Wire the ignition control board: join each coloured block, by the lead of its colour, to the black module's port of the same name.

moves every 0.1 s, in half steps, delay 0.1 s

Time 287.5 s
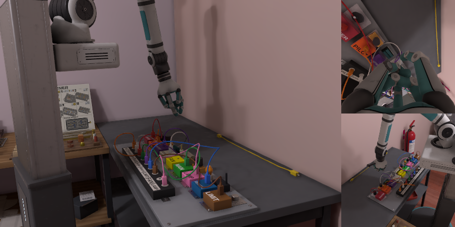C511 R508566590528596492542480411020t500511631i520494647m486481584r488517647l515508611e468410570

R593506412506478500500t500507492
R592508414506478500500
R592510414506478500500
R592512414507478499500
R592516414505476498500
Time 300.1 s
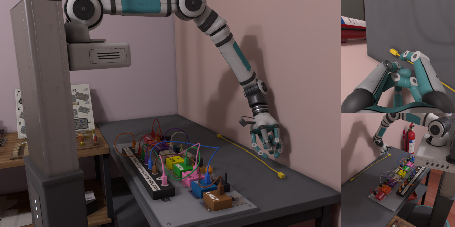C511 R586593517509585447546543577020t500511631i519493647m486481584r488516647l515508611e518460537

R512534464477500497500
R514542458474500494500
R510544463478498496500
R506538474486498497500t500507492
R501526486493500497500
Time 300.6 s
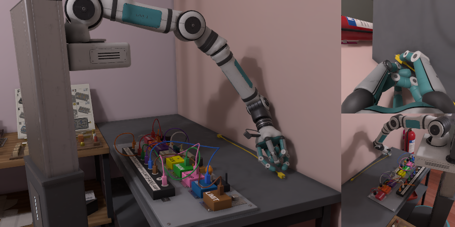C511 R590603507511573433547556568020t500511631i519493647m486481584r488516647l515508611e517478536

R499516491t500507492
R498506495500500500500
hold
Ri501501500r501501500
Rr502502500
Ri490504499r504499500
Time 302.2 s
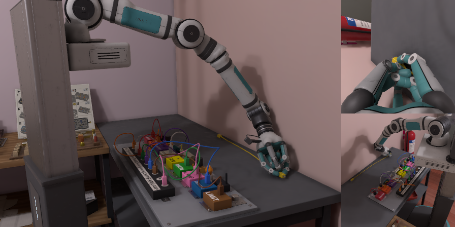C511 R590606505512572431548556567015t500511631i511494645m486481584r492511646l515508610e515485535

R494466500499500502500
R480448496500498506500
R460438493500496511500
R448432490502492512500
R436434487506488511500
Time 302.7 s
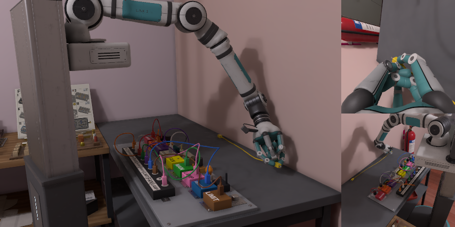C511 R585594505510572432543559568016t500511630i511495645m486481584r492511646l515508611e518471536

R432436486512486507500
R429436484518484503500
R425438483525482501500
R415440481532484502500
R401442478540488501500
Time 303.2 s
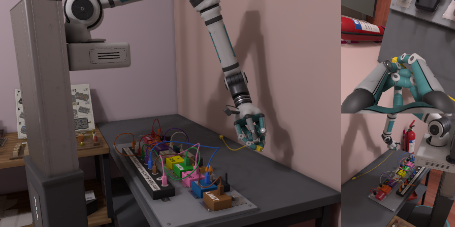C511 R567578501517583446529548583016t500511631i511495645m486481584r492511646l515508611e514437531

R391448476548494500500
R384458473551502501500
R384470473553508502500
R389480475553514502500
R391488476552518504500
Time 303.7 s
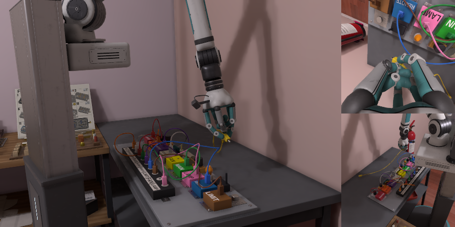C511 R538567496517598488529507595015t500511631i511495645m486481584r492511646l515508611e500409511

R389496475554522504500
R387500476555528507500
R392502478555532507500
R400504480555532507500
R409506481553534506500
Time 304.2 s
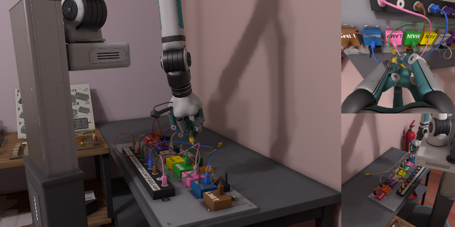C511 R510565491516593533551464578016t500511631i511495645m486481584r492511646l515508611e487406484

R413510480552536504500
R414514483551538503500
R420526485549536502500
R432550488545532501500
R450570491537526500500
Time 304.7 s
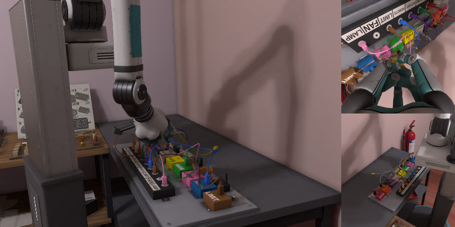C511 R488570487531570565572438533015t500511631i511495645m486481584r491511646l515508610e470421452

R475580497522514500500
R496574500510504502500
R503556503
R501536503
R499518502
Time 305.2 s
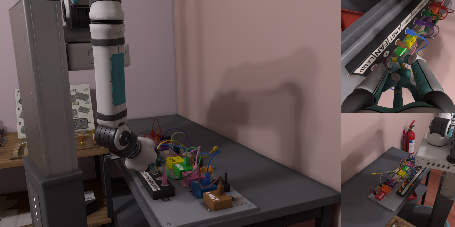C511 R483587487536559572574435516016t500511630i511495645m486481584r492511646l515508611e462448438

R500504500500500500500
hold
hold
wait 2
R500500504
R502500505
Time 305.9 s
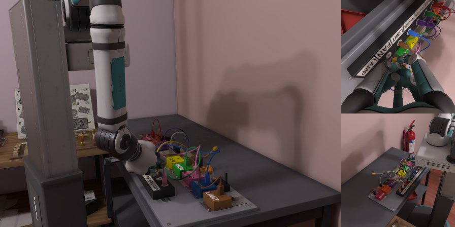C511 R483588486536559572574435516016t500511631i511495645m486481584r492511646l515508610e462450437

hold
hold
R499500502
hold
R499504502498500499500
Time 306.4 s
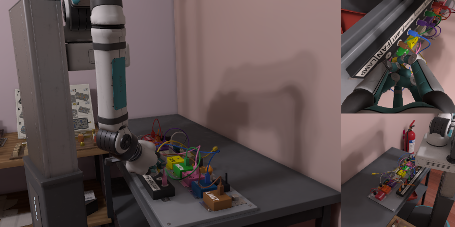C511 R484589487536559572574435516016t500511631i511495645m486481584r492511646l515508611e463450438

R501508503
R501510503499500497500
R501510503497500497500
R503510503
R507506505
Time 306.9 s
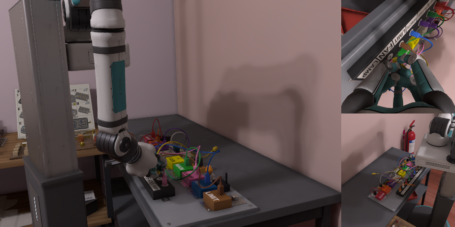C511 R484591487537560571573434517016t500511631i511495645m486481584r492511646l515508611e462452437

R509506506
R509506506
R505506504
R499506502499500502500
R499506502488500508500
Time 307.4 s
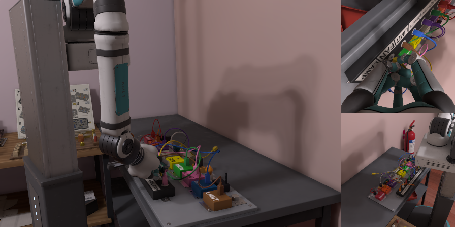C511 R485592488538560571573434518016t500511631i511495645m486481584r492511646l515508610e464453438

R501506503473500515500
R501508503467500517500
R500510504467500517500
R501510503469500518500
R501510503469500518500
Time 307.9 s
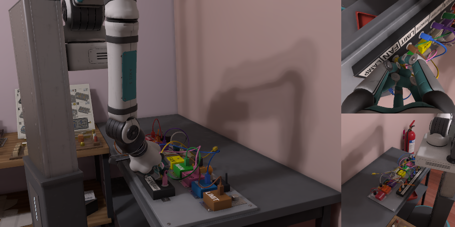C511 R485594487530577556579447530017t500511630i512497645m486481584r493513646l515508610e471445442

R501510503469500518500
R500512504469500518500
R499516504478500513500
R502500501500500500500
R502500501508500497500
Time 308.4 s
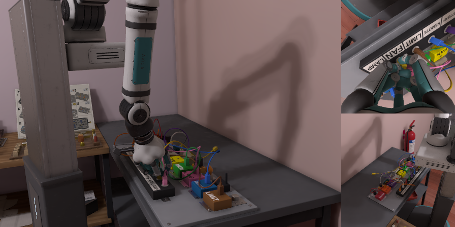C511 R485595487519592535585466541018t500513628i512498645m486481584r494515646l515508610e482438452

hold
hold
hold
hold
R502504505
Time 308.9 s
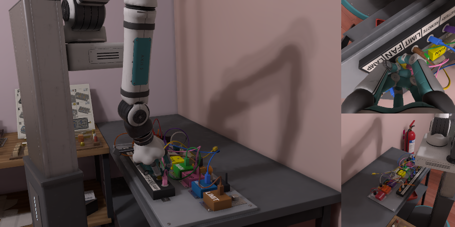C511 R485595487521590539584463539017t500512629i512496645m486481584r493513646l515508610e481438451

R503504508
R504500506
R501496503
hold
hold
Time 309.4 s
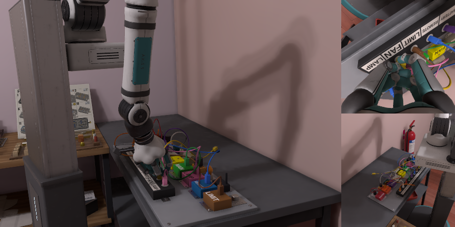C511 R485595487521590538584464539016t500512630i512495645m486481584r493512646l515508610e481438451

Ri506498500r496506500
Ri510497500r494509500
Rt500506493i511497500
Ri509497500
Ri502500501r499500501
Ri498502502r500498501
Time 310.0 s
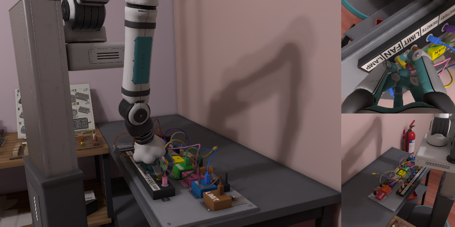C511 R486594487521590538584464539022t500511631i521492645m486481584r488520646l515508610e481437451

Rr501497501
hold
hold
Rt500507492
hold
